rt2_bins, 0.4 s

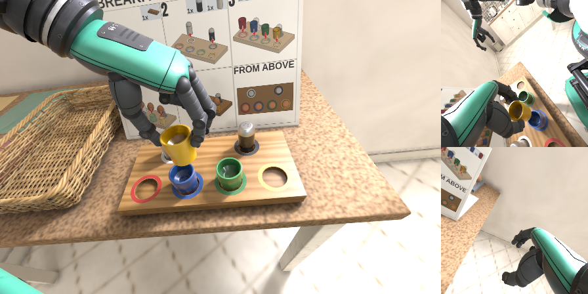R 537 -237 981, 0 0 -100, 99 13 0, 63, tips 15 8 125, 24 85 126, 7 85 125, -10 40 66, -21 39 60. L 385 156 933, 0 -1 -100, -32 95 -1, 36, tips 15 -18 124, 24 -69 125, 7 -69 125, -10 -43 56, -22 -42 51. Base. Head 19 28. Camera 245 30 1095, 61 29 -74, 30 -95 -12

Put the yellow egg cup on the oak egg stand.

0 128 128 128 128 128 128 88 128 128 128 128 128 128 128 128 128 128 128 128 128 128 128 146 66 125 129 128 99 197 128 128 128 128 128 128 128 128 128 128 128 128 128 128 128 128 128 128 128 128
